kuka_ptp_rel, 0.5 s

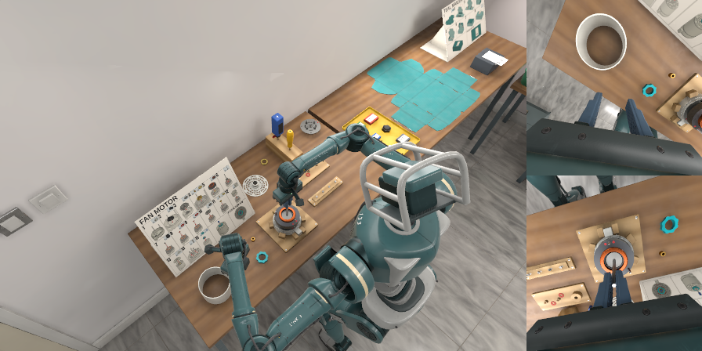R joints 96 -3 -88 82 -84 92 -94, 402 104 951, 0 0 -100, 1 100 0, 7. L joints 122 93 -110 122 -85 102 -128, 320 414 960, 0 0 -100, 39 -92 0, 43. Torso joints 337. Base. Camera -100 600 2147, 46 -35 -82, -66 -75 -4

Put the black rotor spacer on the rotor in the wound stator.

R: PTP_REL {A1 -0.10, A2 -0.03, A3 -0.10, A4 -0.07, A5 -0.08, A6 -0.08, A7 -0.06}
R: GRIP(22.4)
